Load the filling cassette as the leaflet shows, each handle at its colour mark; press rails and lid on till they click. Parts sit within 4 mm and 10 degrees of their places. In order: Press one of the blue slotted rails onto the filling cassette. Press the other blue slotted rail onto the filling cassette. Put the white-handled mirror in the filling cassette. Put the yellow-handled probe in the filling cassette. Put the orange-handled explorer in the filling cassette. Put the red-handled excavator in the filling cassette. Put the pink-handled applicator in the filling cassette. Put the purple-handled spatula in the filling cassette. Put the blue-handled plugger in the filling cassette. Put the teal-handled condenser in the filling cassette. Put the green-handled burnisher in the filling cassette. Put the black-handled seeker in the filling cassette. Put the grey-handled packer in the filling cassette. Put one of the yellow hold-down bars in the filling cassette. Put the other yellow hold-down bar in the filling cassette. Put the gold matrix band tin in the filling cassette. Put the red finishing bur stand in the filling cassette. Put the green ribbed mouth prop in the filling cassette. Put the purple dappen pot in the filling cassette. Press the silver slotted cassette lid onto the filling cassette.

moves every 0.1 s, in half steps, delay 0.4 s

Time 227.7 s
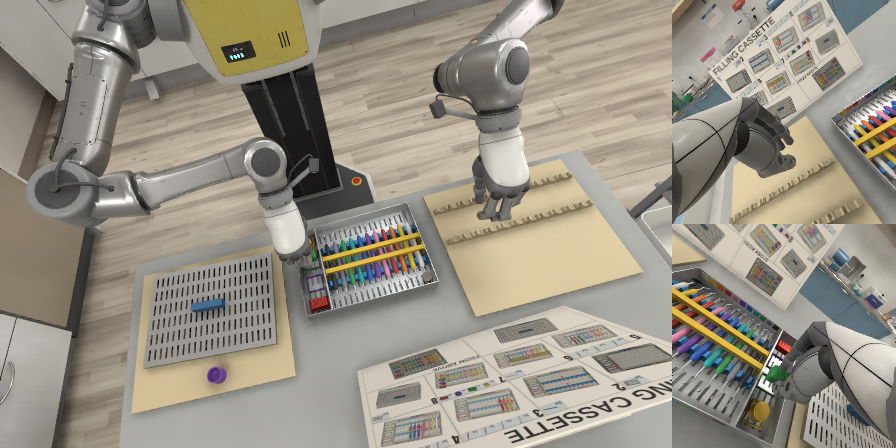C560 R459668323500600499523499403009t515532634i517565636m507549568r489547560e365610334 L547642335499600499478501598016t516465635i526434636m507433636r489456571e587594438

R496508503t500499500i500501500
hold
Ri500501500
Rt500499500i500501500
Rt499496500i499504500
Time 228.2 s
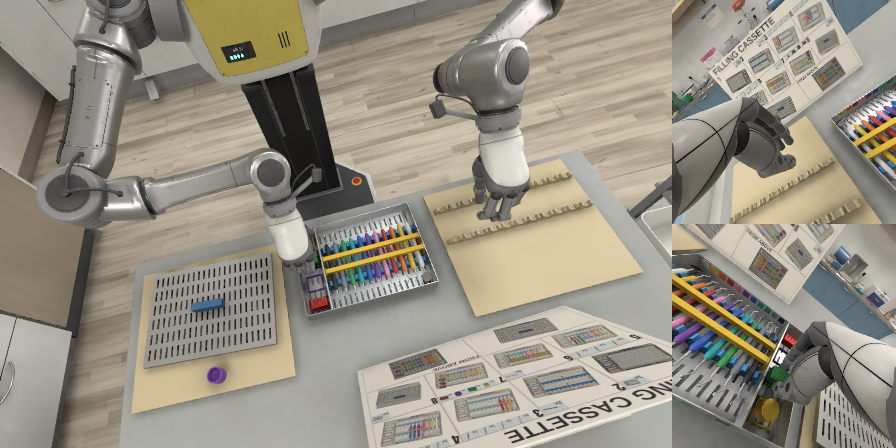C560 R459673324500600499523500403011t515530634i517566636m507549568r489547560e365613335 L547642335499600499478501598016t516465635i526434636m507433636r489456571e587594438

hold
Rt500498500i500504500m500500502r500499502
Rt500501500m500498504r500498506
R498484502t500503500m499499508r500497507
R498464502m499500505r500498507
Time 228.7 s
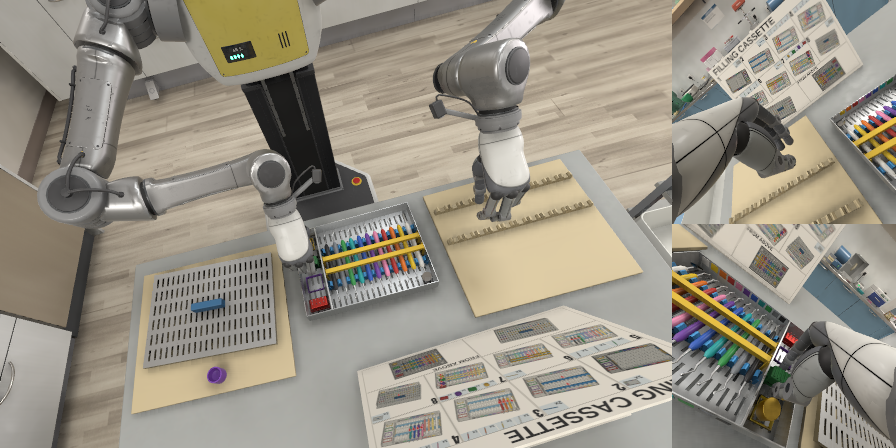C560 R459674324500600499523500403015t515528634i516569636m507549568r489547560e365613335 L547642335499600499478501598016t516465635i526434636m507433636r489456571e587594438

R496448499m500500503r500499505
R491440494m500500502e492458489
R472452470t500497500i500503500m500500502
R451474442t499494500i500506500m500500502r500500501
R436492424m500500502
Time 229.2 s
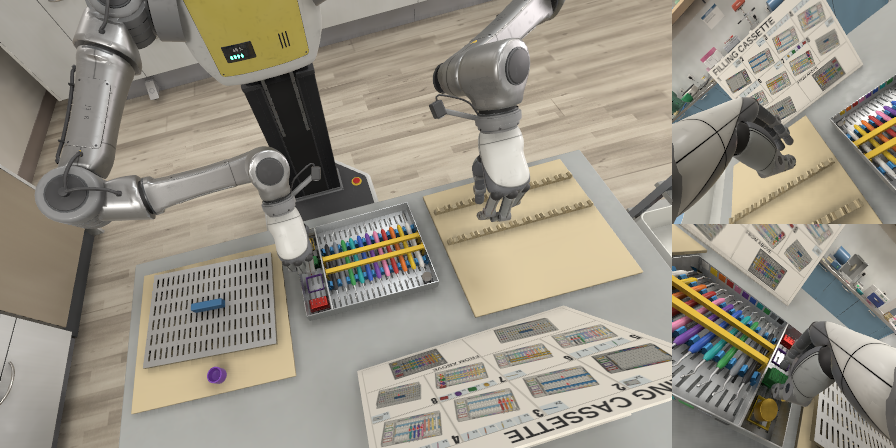C560 R459669324500600500524500403015t515529635i517572636m507548575r489544569e365610334 L547642335499600499478501598016t516465635i526434636m507433636r489456571e587594438

R433498418m500500502
R433500418m500500502e443476512
R433500418m500500502e451474511
R433500418
R435500420
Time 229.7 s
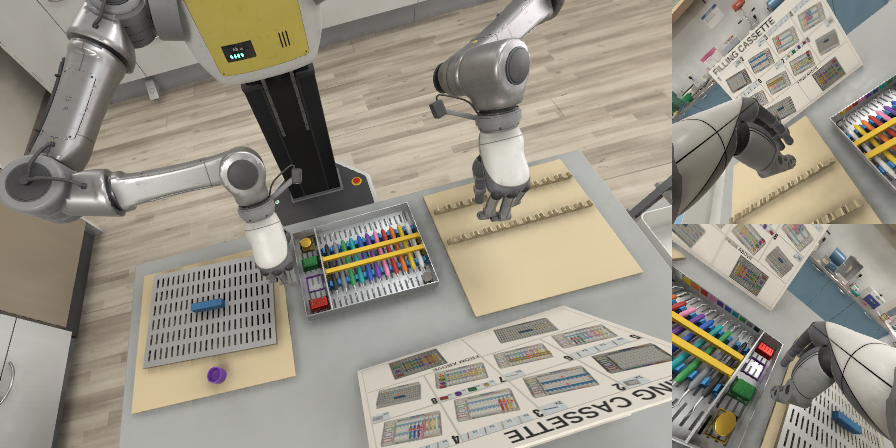C560 R448662308500600500524500403023t514523635i517578636m507547578r489544571e352602335 L547642335499600499478501598016t516465635i526434636m507433636r489456571e587594438

R433500418
R433500420
R433500420e479486508
R436502422e487486504
R443500431
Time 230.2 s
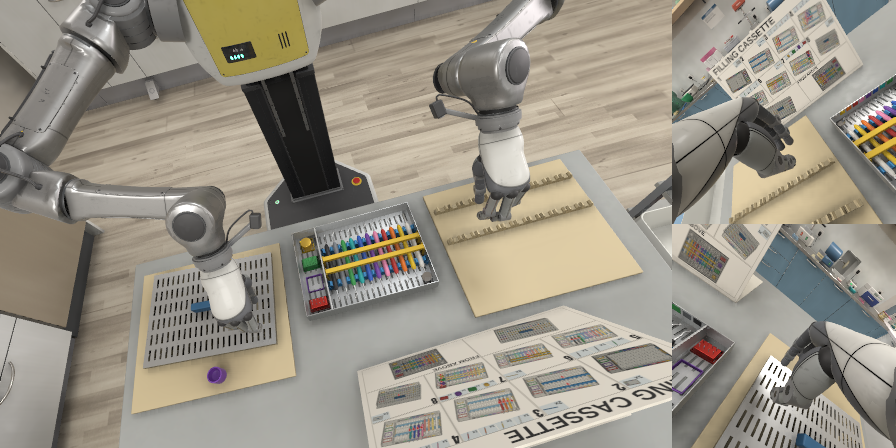C560 R431662287500600500524500403023t514523635i517578636m507547580r489544571e340597338 L547642335499600499478501598016t516465635i526434636m507433636r489456571e587594438

R454500445
R472498466
hold
R496498501
hold
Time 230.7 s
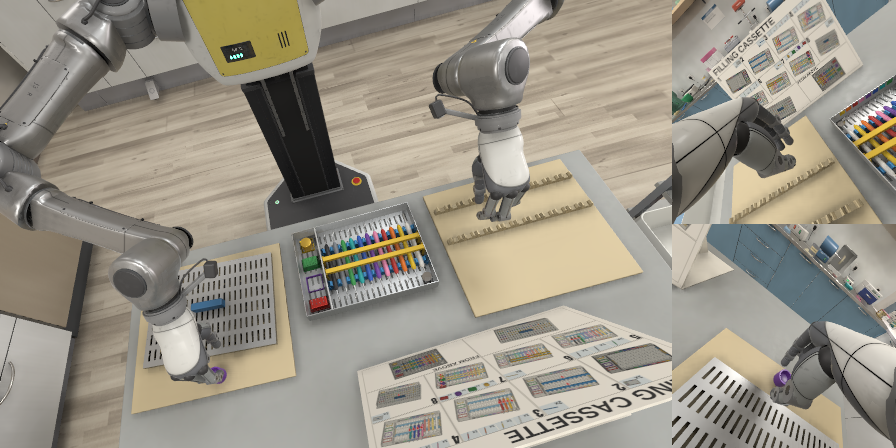C560 R417663269500600500524500403023t514523635i517578636m507547580r489544571e335594340 L547642335499600499478501598016t516465635i526434636m507433636r489456571e587594438

hold
R498508502
R500522500
R500530500
R498530502
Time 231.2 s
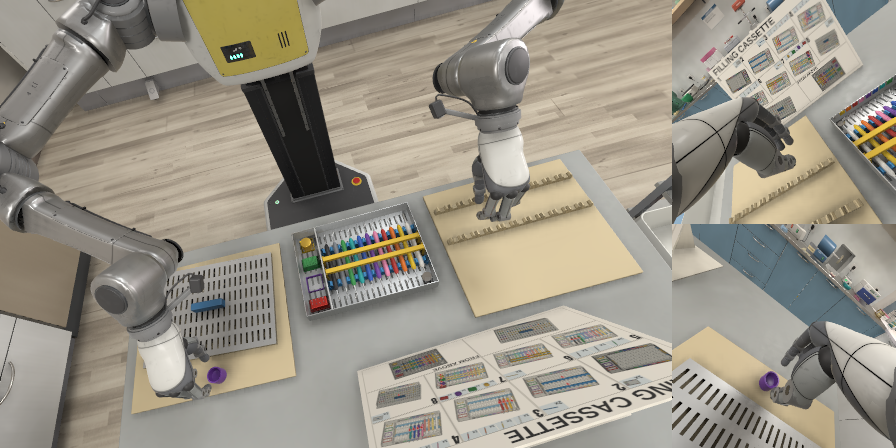C560 R415663266500600500524500403023t514523635i517578636m507547580r489544571e335594340 L547642335499600499478501598016t516465635i526434636m507433636r489456571e587594438

R498526502
R498520502t500502500i499498500
R498512502t501506500i500495500
R498506502t501506500i500494500
Rt501506500i500493500
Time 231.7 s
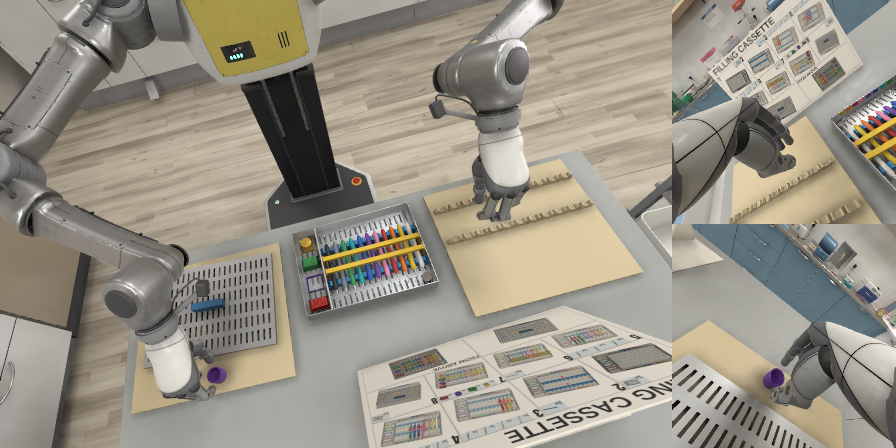C560 R415669265500600500524500403023t514523635i517578636m507547580r489544571e336598340 L547642335499600499478501598016t516465635i526434636m507433636r489456571e587594438

Rt501505500i500493500
Rt501505500i500496500
Rt500503499i500495499
Rt500507498i501491497m500500498r500500498
Rt501512496i502486495m500500496r500500497
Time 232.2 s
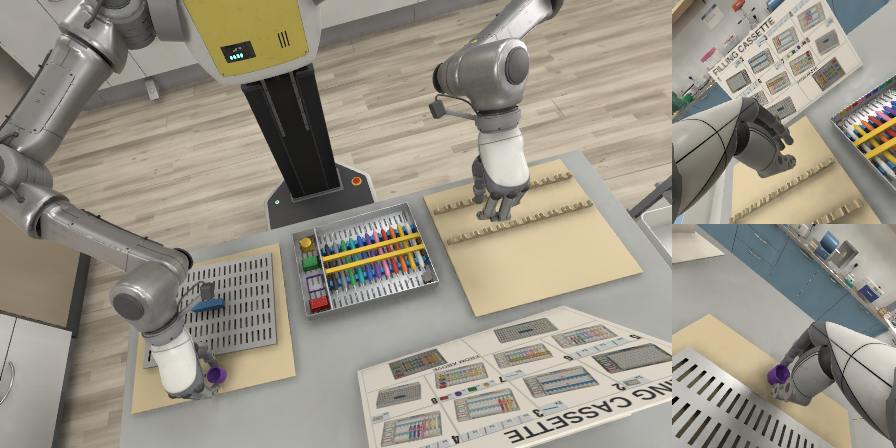C560 R415672265500600500523500403014t515530635i516572636m507547580r489544571e336600340 L547642335499600499478501598016t516465635i526434636m507433636r489456571e587594438

Rt501513496i502488496r500500497
R498484502t501514496i502488497m500500497r500500497
R500464502t501513497m500500497r500500497e503474493
R505450507t501513497m500500497r500500497
R515446518t501513497m500500497r500501497
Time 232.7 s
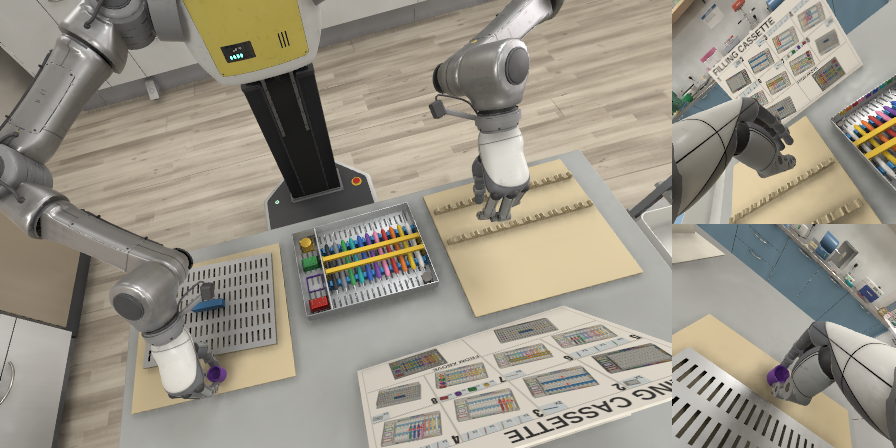C560 R415672265500600500523500403012t515530634i516569635m507547576r489544569e336600340 L547642335499600499478501598016t516465635i526434636m507433636r489456571e587594438

R537460540t501513497m500500497r500501497
R559482561t501513497m500500497r500501497
R574498574t501512497m500500497r500501497
R579502578t501512497m500501497e544512482
R576502576t501513497r500501498
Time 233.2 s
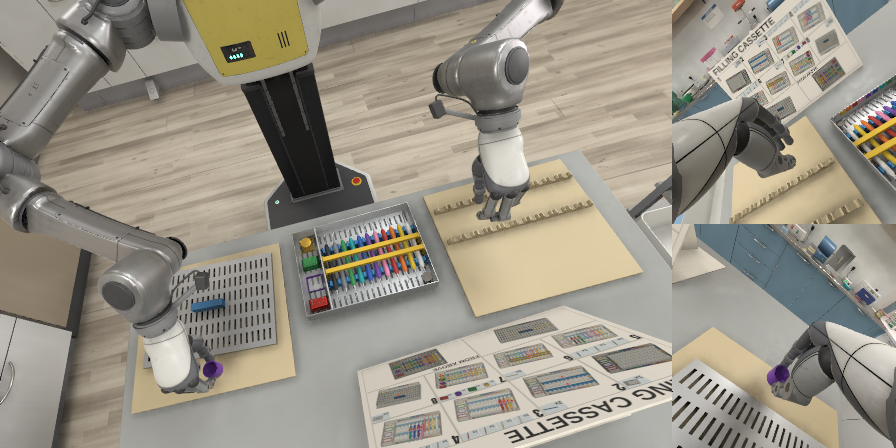C560 R419662269500600499523499403012t515531634i517570636m507547572r489545564e336594339 L547642335499600499478501598016t516465635i526434636m507433636r489456571e587594438

R576502576t501513497r500501499
R577504578502500500500t501513497
R574502576t501512497
R574502576t501512497e566518484
R576502576t501512497e573516485
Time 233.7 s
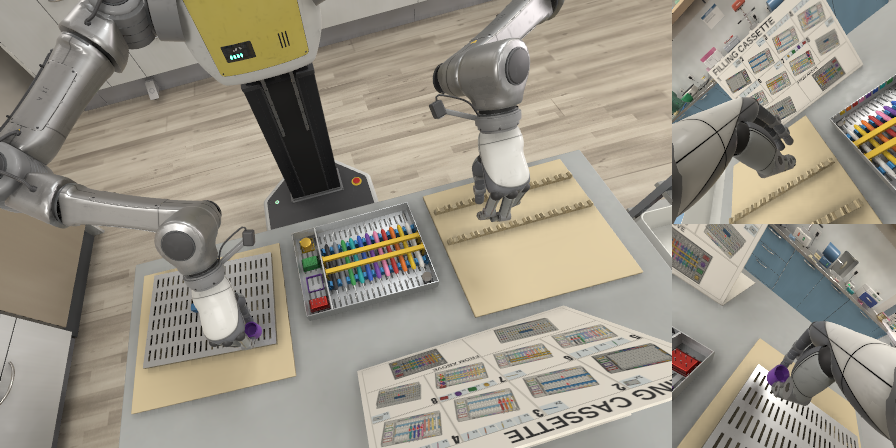C560 R440662291500600499523499403012t515531634i517570636m507548568r489546560e346598336 L547642335499600499478501598016t516465635i526434636m507433636r489456571e587594438

R567502568t501512497e569518490
R552500554t501512497e556516494
R530500533t501512497e534506496
Rt501512497e518504499
R498498502t501512497
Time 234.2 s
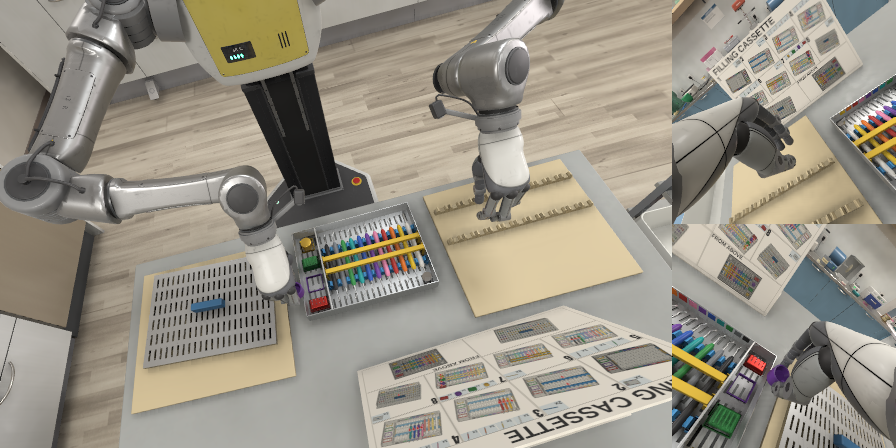C560 R458663308500600500523500403012t515531634i517570636m507548568r489546560e362603333 L547642335499600499478501598016t516465635i526434636m507433636r489456571e587594438

Rt501512497
Rt501512497
R496504503t501512497
R497512505t501512497
R495524505t501512497
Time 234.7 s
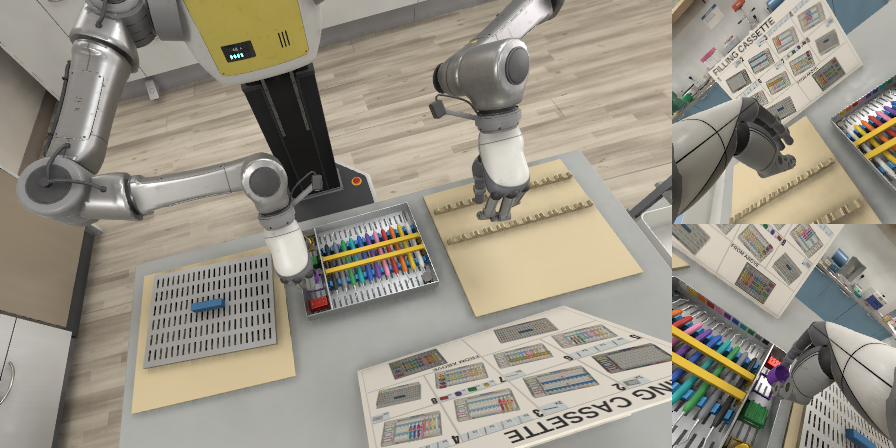C560 R462663312500600500523500403012t515531634i517570636m507548568r489546560e366604332 L547642335499600499478501598016t516465635i526434636m507433636r489456571e587594438

R496534503t501512497
R496534503t501512497
R498528502t500511497i501488497
R498520502t500505499i500495499
R498514502t500499500i501500500
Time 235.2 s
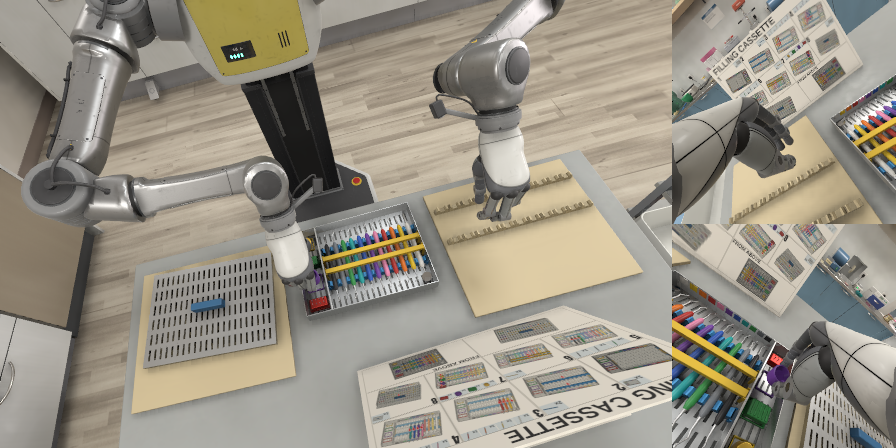C560 R462668312500600500523500403012t515531634i517570636m507548568r489546560e366608333 L547642335499600499478501598016t516465635i526434636m507433636r489456571e587594438

Ri501501500
hold
Rt500499500i500501500
Rt500498500i500502500
Rt499495500i500506500m500500502r500499502
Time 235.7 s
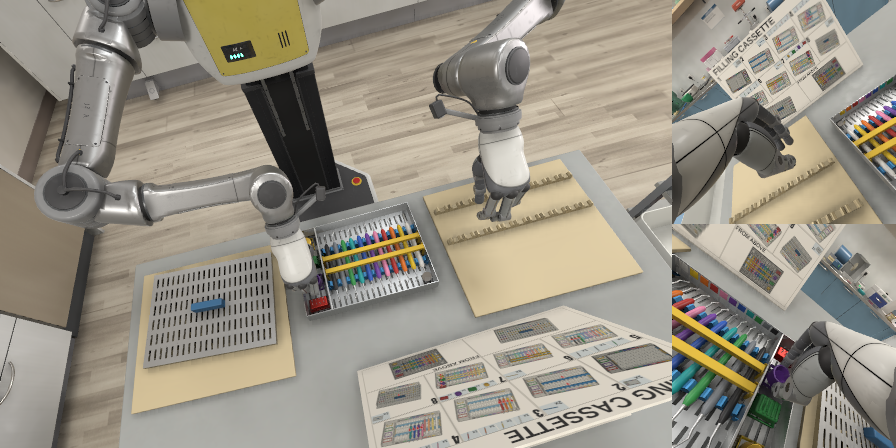C560 R462673312500600500523500403015t515529634i517572636m507548568r489546560e366611334 L547642335499600499478501598016t516465635i526434636m507433636r489456571e587594438

Ri499504500m500499506r500499505
Rt500498500m500500506r500497507
R496494501m499500507r500498507
R496478501m499499505r500499506e499482494
R496460501m500499504e501474492
R494446501m500500502e494468491
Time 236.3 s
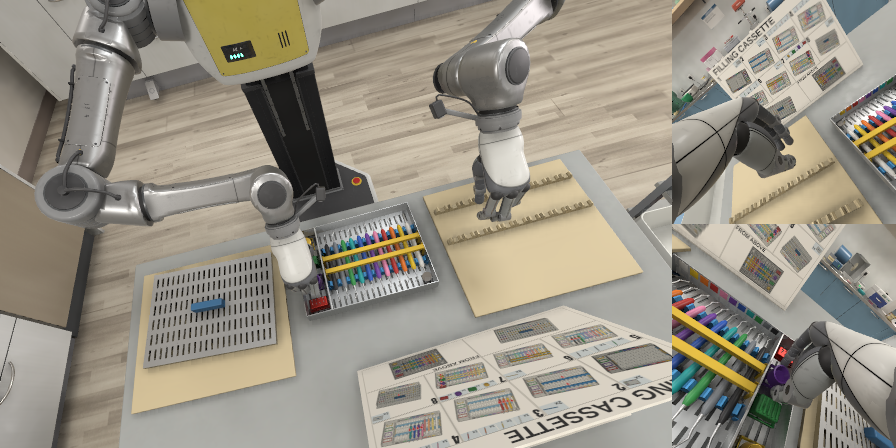C560 R462673312500600500523500403021t514525634i516577636m507548574r489544566e366611334 L547642335499600499478501598016t516465635i526434636m507433636r489456571e587594438

R484444501t500503500i500495500m500500503r500500501e484464493
R452458494500502500500i500496499m500500502e455468500
R420478486500504500500t501507499i501492498m500501500r500500499e427482511
R401494481500504500500t500501500i500498500m500501500r500500501e412488519
R399500481500504500500t500502500i500498500r500500501e411486524
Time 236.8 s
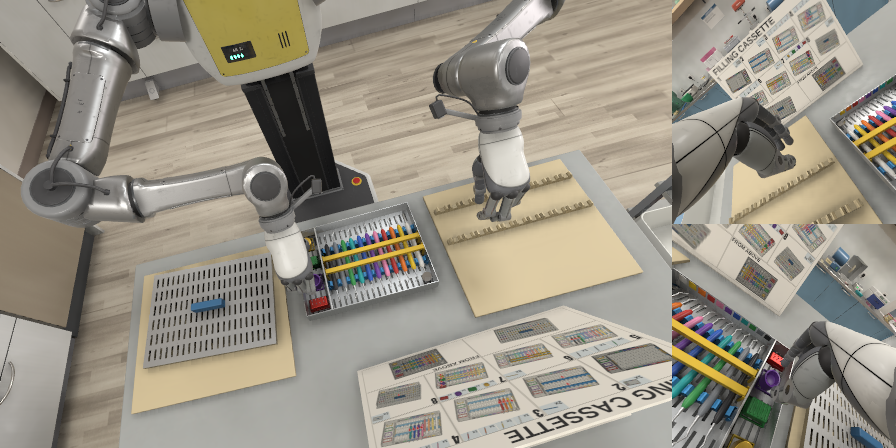C560 R459662312500600500523500403018t515526634i516575636m507547580r489544571e364605332 L547642335499600499478501598016t516465635i526434636m507433636r489456571e587594438

R401504481t500505499i500495499m500500499r500500499e413482527
R402504483500504500500t500501500i499500500m500500501r500500499
R401502481t500499500r501500500
R400502483500504502500i500503501r500500501
R400502483i500501500e424474542
